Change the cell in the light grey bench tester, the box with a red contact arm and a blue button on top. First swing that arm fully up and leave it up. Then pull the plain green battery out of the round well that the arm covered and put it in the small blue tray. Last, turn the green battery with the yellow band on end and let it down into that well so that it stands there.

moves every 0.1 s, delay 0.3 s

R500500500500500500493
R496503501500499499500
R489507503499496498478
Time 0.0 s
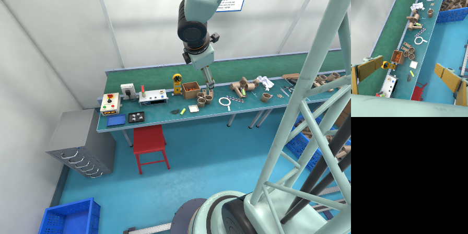C550 R535600411527582551536540416176e535441295

R480513506498493497500
R474517508498490495473
R466522509498487494500
R459526511498485493467
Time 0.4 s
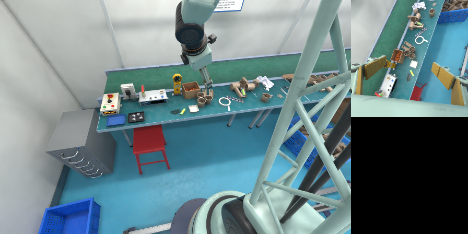C550 R532602412527582551540539417155e534441297

R456529512498483492500
R455530513499481491466
R455530512499480492500
R455529512499479493466
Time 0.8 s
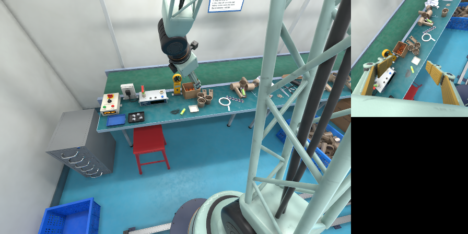C550 R514613416525581553562529427113e521448311

R455529513500479493500
R455529513501479494469
R454529513501480494500
R455529513501480495500
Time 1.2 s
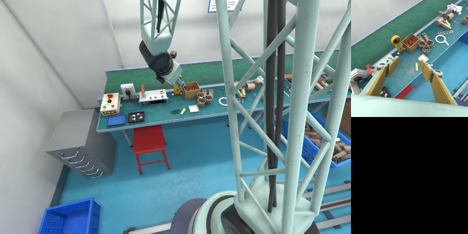C550 R495626422520579558583518448069e507457323

R455529513501480495500
R455528513501481496500
R455528513501481497500
R455529513502482498500
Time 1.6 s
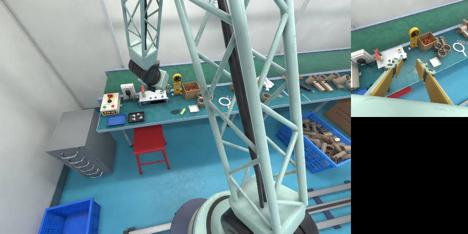C550 R478638427512577563595509470050e497464331

R456529513502483498500
R456528513502484499500
R460525511501486500500
R466522510501488500500
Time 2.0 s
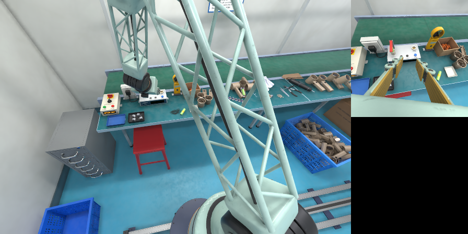C550 R457652433501575566600501497050e482479342

R474516508501491501500
R482511506501494501500
R490505503501496501500
hold
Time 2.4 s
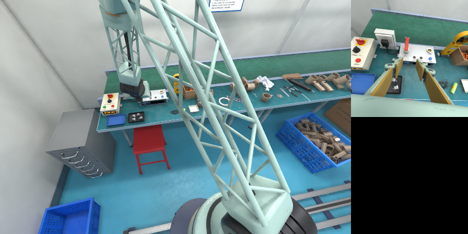C550 R443661437493575566599499512050e475486347

R500499501
hold
R500500501500500501460
R500503504500500501460
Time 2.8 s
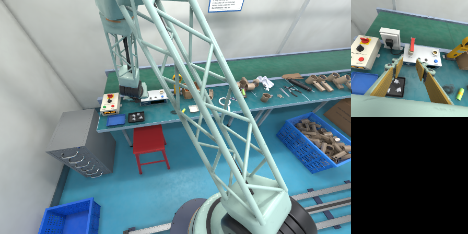C550 R439663438490574566599499516050e473490349

R500509511500500500460
R500516519
R499520524500500500462
R499519523
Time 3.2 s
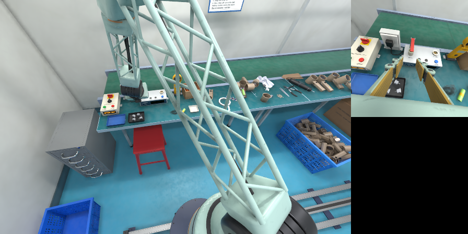C550 R439664439489574566599500517045e473490350

R498515518
R499507512
R499502509
R499495506
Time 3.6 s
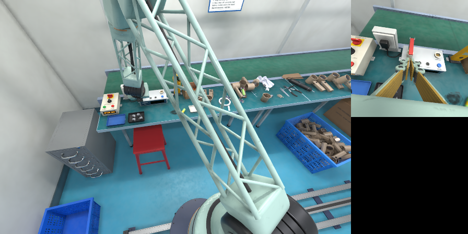C550 R439673449489574566599500516000e472500359

R499489502
R500481501
R499476504
R499474508
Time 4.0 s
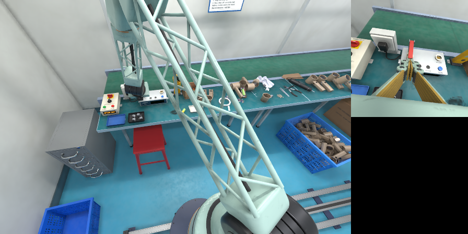C550 R438671452489574566599500516000e473499359

R498476511
R497478514
R496481518
R496485521
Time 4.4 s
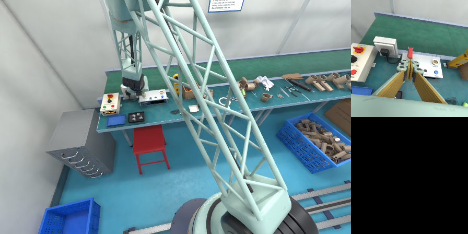C550 R438661455489574566599500517000e477493355

R496489523
R497493522
R497496520
R497499516
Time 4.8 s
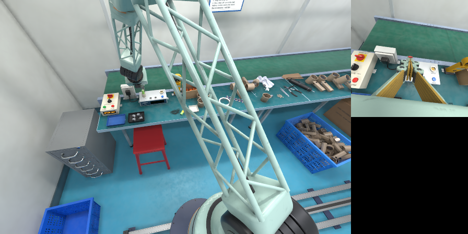C550 R436654463489574566599500516000e480491355

R497500511
R498500506
hold
hold
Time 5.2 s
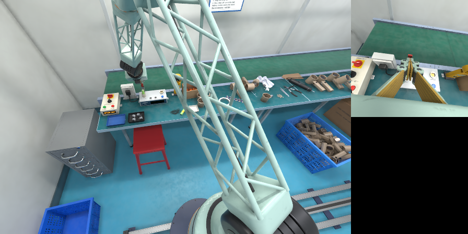C550 R435653470489575566599500516000e480493358

R500504495500501500532
R500508488500503500500
R500513483500508500500
R500516482501513500500
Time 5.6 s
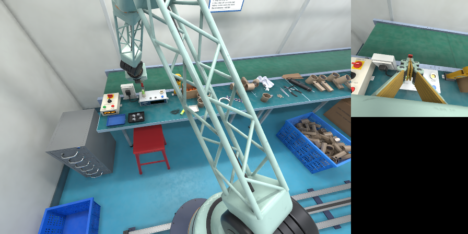C550 R435654470489574566599500516000e480494358

R501520483500516500500
R501523484500518499500
R501523489500517498500
R499521493500514498500
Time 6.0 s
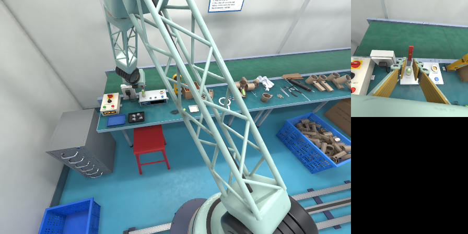C550 R435659463497574567600501503032e475495357

R500517496500510499500
R499513498500507500500
R500512499500505500500
R500509500500503499500
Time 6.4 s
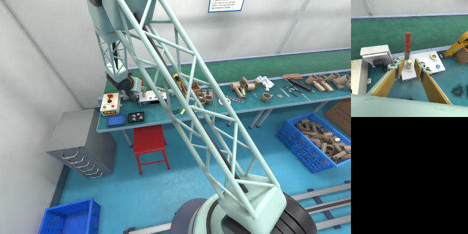C550 R435668459512574566598500482038e464504356

R500505500
R500502499500501500500
hold
hold
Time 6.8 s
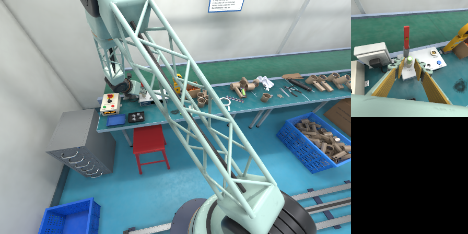C550 R435673459517574565597500475038e460509357

R500500500500500500462
hold
hold
hold
hold
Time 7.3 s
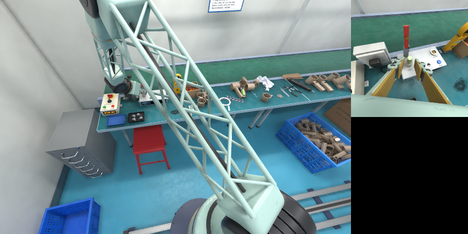C550 R435673459517574565597500475038e460509357

hold
hold
hold
R500493500
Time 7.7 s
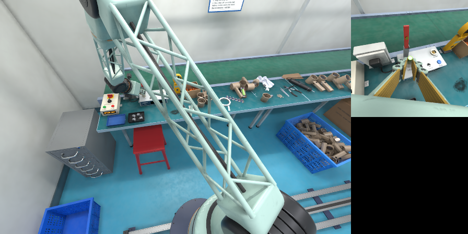C550 R435673459517574565597500475017e460509357

R500485501
R500475500
R499470500499501501500
R496469496498508509500
R492473492496515517500
R488484485493520522500
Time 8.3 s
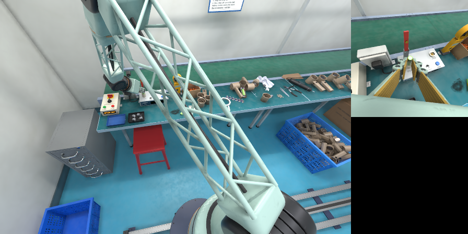C550 R435667459517574565597500475017e462505355

R483495480491522524500
R482503479490523525500
R483504479490524526500
R484504480490524526500
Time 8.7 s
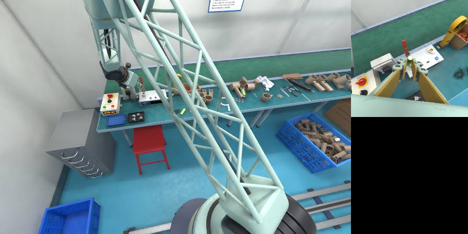C550 R432656456512580559588518457017e467495350

R485505481490524526500
R485506481490524525500
R485506479490523526500
R484506477492519525500
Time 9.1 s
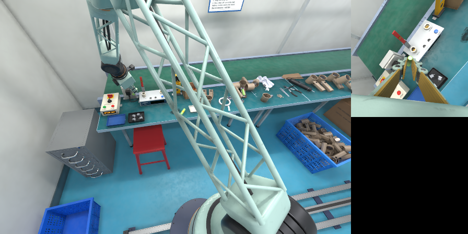C550 R424657446499589545552539424017e472490349

R483508475494514525500
R484509474496512523500
R487509477497513519500
R488511475497513516500
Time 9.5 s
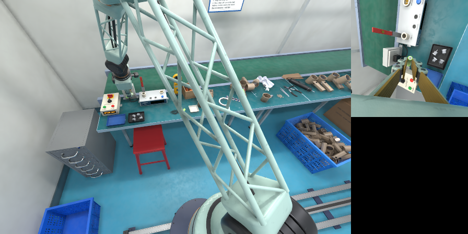C550 R416659437479590539510541409017e476488349

R488506482497514514500
R486506480496518515500
R483506478495523516500
R482506478496527516500
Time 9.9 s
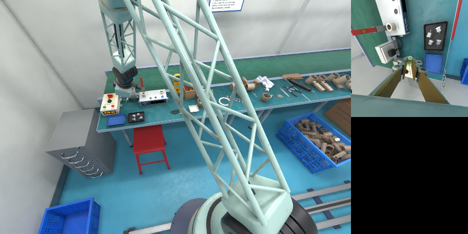C550 R411662429464584541482537409017e475488348

R481507477496528514500
R481509476497528513500
R481512476499528512500
R481517476501529511500
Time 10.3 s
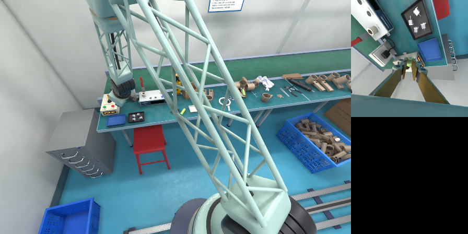C550 R404664421460578548449524417017e469489345

R483524478502529509500
R486528483503527507500
R490530489503523505500
R494527494504518504500
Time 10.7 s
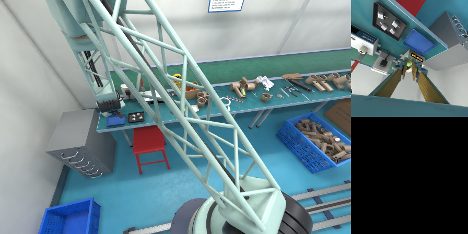C550 R396669411468573560417508445017e452495335

R498521496503512502500
R499514498502507501500
R500507500
hold
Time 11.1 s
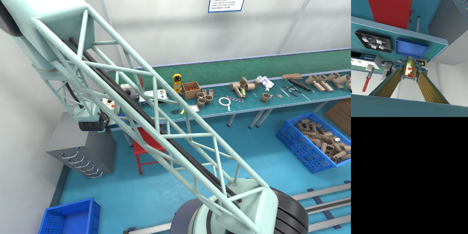C550 R392680406483569571403501477016e434509327

hold
R500508500
R500516500
R500519501
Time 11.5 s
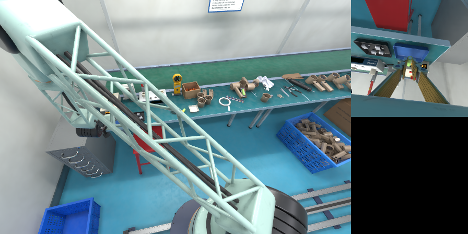C550 R392684405487567573401500483016e429514326

R500516500
R500512500
R500507500
hold
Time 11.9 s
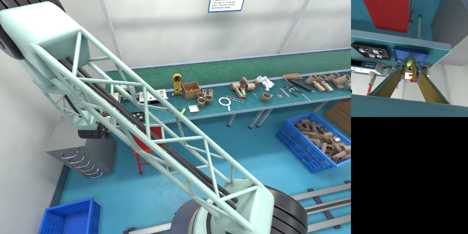C550 R392690406488567573401500483016e427520328

R500501500
hold
hold
R500501500500500500514
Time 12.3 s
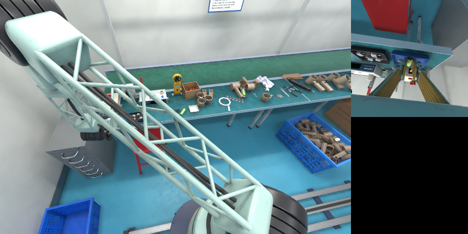C550 R392693405487567573402500483016e426522329

hold
hold
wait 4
R500500500
hold
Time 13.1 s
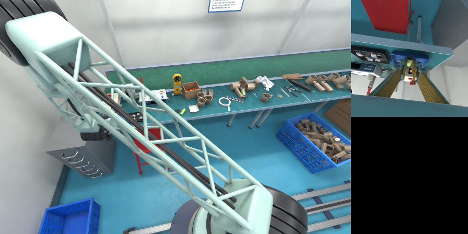C550 R392693406487567573402500483017e426522329

hold
hold
hold
hold
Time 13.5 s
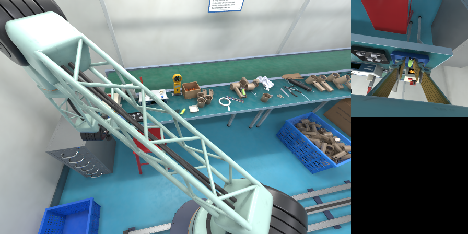C550 R392693405487567573402500483031e426522329

hold
hold
R501493499
R501484498
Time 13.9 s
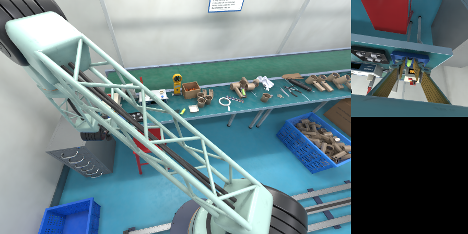C550 R392693405487567573402500483031e426522329

R503474496501500501500
R506469497
R517470498500502501500
R529474501500504501500
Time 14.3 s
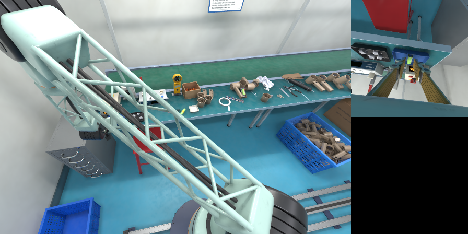C550 R392687404487567573402500482031e428516327

R540484505500506500500
R548494508499507498505
R552500509499508498500
R554501508499509498509
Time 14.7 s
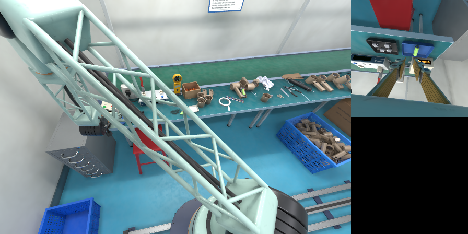C550 R401677404488566574401498485031e434507326

R554501508500509498500
R554500509500509498503
R554500509500510498500
R554501509499510498500
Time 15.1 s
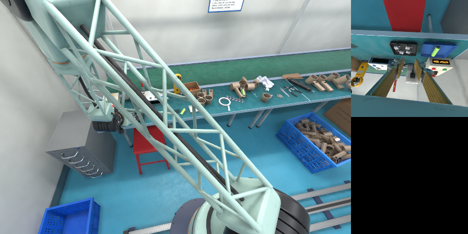C550 R423676407496568574400499495040e442503332

R553501509500510499500
R554500509500511499500
R554501509500511499500
R554501509500511498500
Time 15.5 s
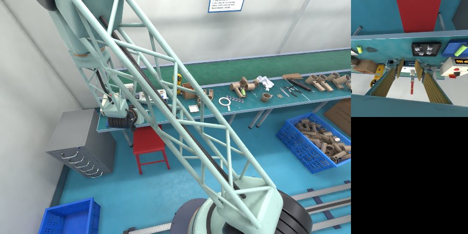C550 R448676411506568573400500509043e451501341

R554501508501511499500
R553500508501511499500
R554501509501511499500
R554501509501511499500
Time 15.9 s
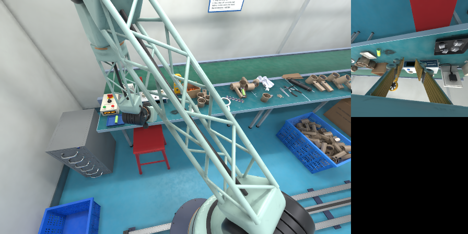C550 R471676415517568571403500523043e461500350

R554502509501511499500
R552505510501511499500
R544510509500510499500
R533515509500508499500
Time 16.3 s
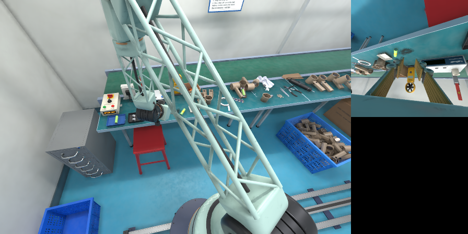C550 R491676418525568569407499535043e469501357

R518516507500505498500
R508515505
R501508502
hold
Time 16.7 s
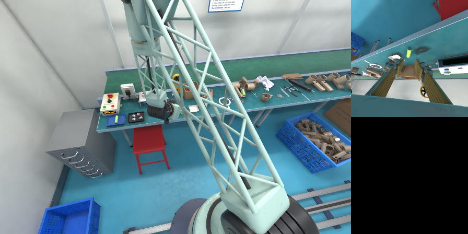C550 R508682422534568565412499547043e479506368

hold
hold
R502509503500501500497
R503517505500501500495
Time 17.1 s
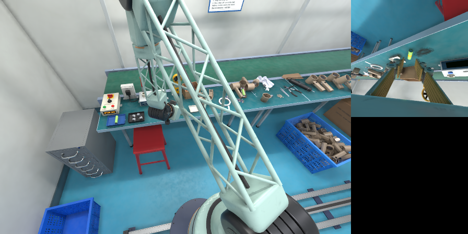C550 R509684423535567565412500547043e478509370

R503522507500500500500
R503520507
R503516505
R502510503
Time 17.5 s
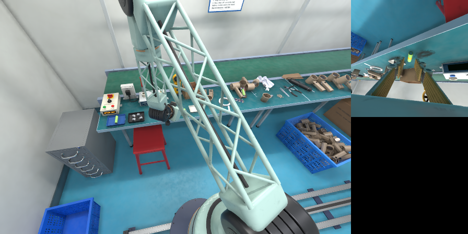C550 R510689424536567565412500548038e477512372

hold
hold
R500500500
hold
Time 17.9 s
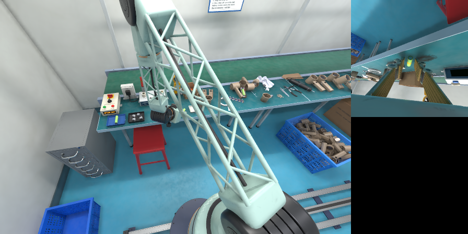C550 R510694426536567565412500548038e477520377

R500500500500500500462
hold
hold
hold
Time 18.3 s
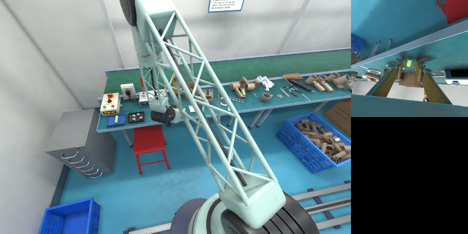C550 R510694426536567565412500548038e477520377

hold
hold
hold
hold
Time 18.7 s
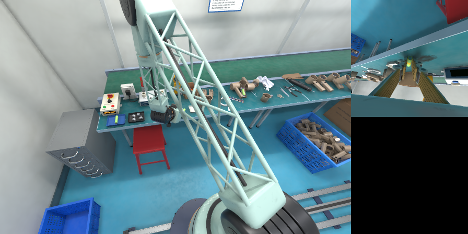C550 R510694426536567565412500548016e477520377

R500493500
R500484500501501502500
R500474500503506507500
R500469500505511513500
R497463502508515518500
R492459504510517522500
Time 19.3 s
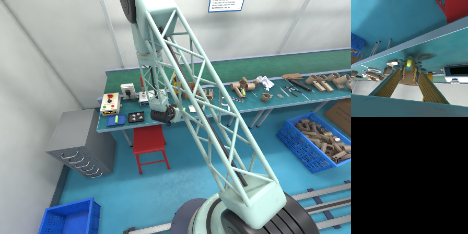C550 R510691426535567565412499548016e478516375

R485461506510518524500
R479466508510518526500
R472474512509518527500
R467479514509518528500
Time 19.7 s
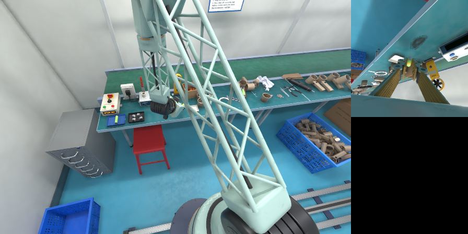C550 R508674427530568566431467565016e486496364

R464486515508519529500
R462491516507519530500
R461494517505519531500
R461494516504519531500
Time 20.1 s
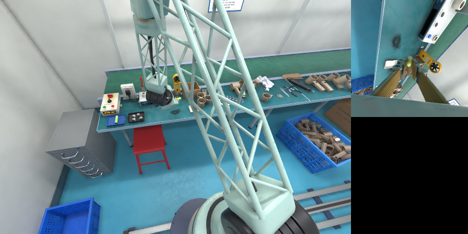C550 R498664431523570568465441573016e487488357

R461494516504519531500
R461495517503520530500
R460495517502520530500
R459495518501520530500
